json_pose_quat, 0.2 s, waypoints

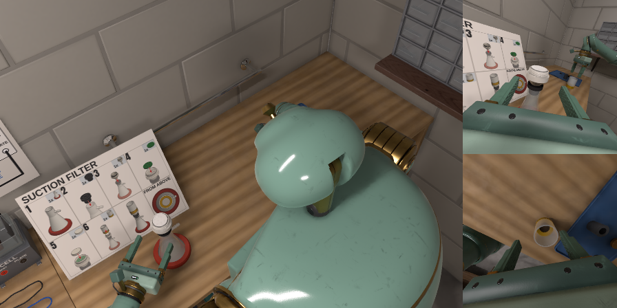R 356 -343 123, 1 1 -100, 58 -82 0, 78. L 429 130 176, 44 -90 0, -90 -44 0, 81. Camera -132 327 1187, 47 -43 -77, -73 -68 -7
{"right": {"position": [0.356, -0.343, 0.123], "rotation": [0.004, -0.953, -0.303, -0.007], "gripper": 0.078}, "left": {"position": [0.429, 0.130, 0.176], "rotation": [0.375, 0.602, -0.375, 0.598], "gripper": 0.081}}

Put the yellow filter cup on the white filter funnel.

{"right": {"position": [0.353, -0.357, 0.117], "rotation": [-0.001, -0.953, -0.303, 0.002]}, "left": {"position": [0.433, 0.125, 0.171], "rotation": [0.373, 0.603, -0.373, 0.598]}}
